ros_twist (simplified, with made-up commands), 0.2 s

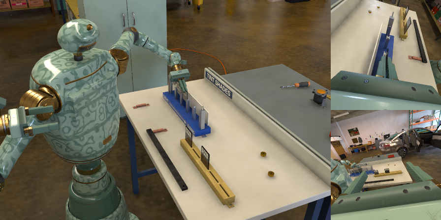R 255 -350 478, 59 81 -7, 81 -58 3, 110. L 250 572 155, 62 -50 -60, -63 -78 -1, 4. Base. Camera 1016 -932 1025, -44 74 -51, 86 50 -2

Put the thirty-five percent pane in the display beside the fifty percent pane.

right_twist: {linear: {x: 0.000, y: 0.000, z: 0.000}, angular: {x: 0.00, y: 0.00, z: 0.00}}
right_gripper: {position: 0.110}
left_twist: {linear: {x: 0.003, y: 0.001, z: -0.045}, angular: {x: -0.01, y: -0.02, z: 0.00}}
left_gripper: {position: 0.000}
cmd_vel: {linear: {x: 0.000, y: 0.000}, angular: {z: 0.00}}
